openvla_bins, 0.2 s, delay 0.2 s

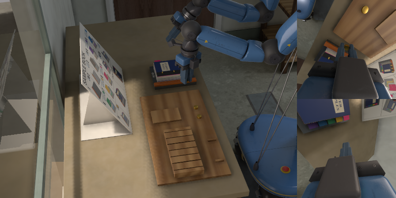R 93 -267 1869, -59 70 40, -79 -40 -47, 0. L 153 -81 1690, -3 77 64, -79 37 -48, 17. Base. Camera 1109, -5 -77 -64

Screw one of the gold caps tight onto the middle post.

128 128 128 128 128 128 0 121 116 142 129 113 110 0 128 128 128
